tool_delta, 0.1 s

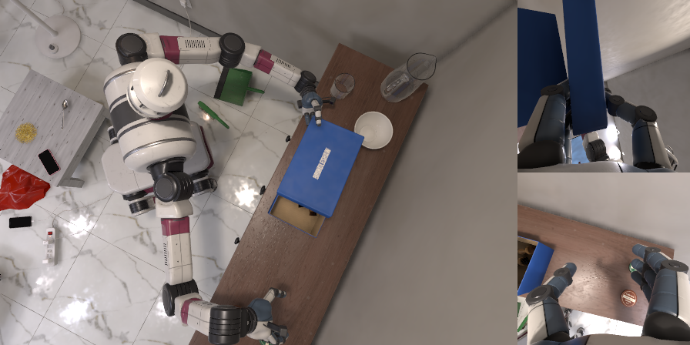R 64 860 -316, 58 79 -19, -14 -13 -98, 84, tips 0 -52 145, 23 50 147, 0 50 147, -23 51 146. L 221 1009 279, 13 -46 -88, -7 -89 46, 24, tips 0 0 134, 23 -20 146, 0 -41 147, -23 -19 146. Camera 1964, 0 99 11, 100 0 0

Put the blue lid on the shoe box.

R500500500500500500501t500500500i500500500m500500500r500500500 L501490496500500499486t500489492i500508498m500500500r500508498
